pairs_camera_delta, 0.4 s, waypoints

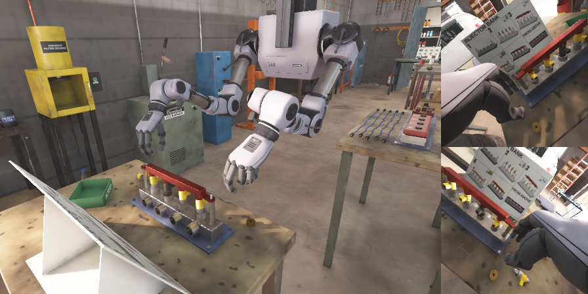R -228 12 892, 12 94 32, -51 33 -79, 37, tips 15 21 124, 23 73 125, 5 73 125, -11 40 66, -27 38 59. L 51 96 669, -5 89 45, 77 -25 59, 38, tips 15 -20 124, 23 -73 125, 5 -73 125, -11 -40 66, -27 -38 59. Base. Camera 495, -3 -92 -38

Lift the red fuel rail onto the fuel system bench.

R: position x=+4 y=+9 z=-85 rotation rx=-14.3 ry=+15.9 rz=-16.3 grip=+1 thumb thumb_x=+0 thumb_y=+0 thumb_z=+0 index index_x=+0 index_y=+0 index_z=+0 middle middle_x=+0 middle_y=+0 middle_z=+0 ring ring_x=+0 ring_y=+0 ring_z=+0 little little_x=+0 little_y=+0 little_z=+0 | L: position x=-84 y=-19 z=-14 rotation rx=+18.9 ry=-14.9 rz=+13.1 grip=+1 thumb thumb_x=+0 thumb_y=+0 thumb_z=+0 index index_x=+0 index_y=+0 index_z=+0 middle middle_x=+0 middle_y=+0 middle_z=+0 ring ring_x=+0 ring_y=+0 ring_z=-1 little little_x=+0 little_y=+0 little_z=+0 | base forward=+0 left=+0 turn_left=+0.0
